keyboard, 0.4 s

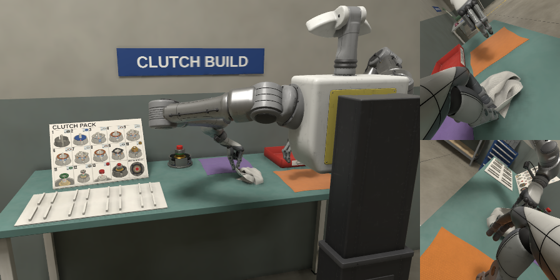R 396 451 1408, 0 100 0, -99 0 -13, 69, tips 12 8 134, 26 94 135, 7 93 136, -11 44 71. L 116 500 1443, 2 100 0, -97 2 -23, 0, tips 18 -45 135, 20 -57 136, 7 -49 68, -11 -46 60. Base. Camera 564, 0 25 97, 100 0 0

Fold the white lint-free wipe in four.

R> x1 L> a20 r24 w1
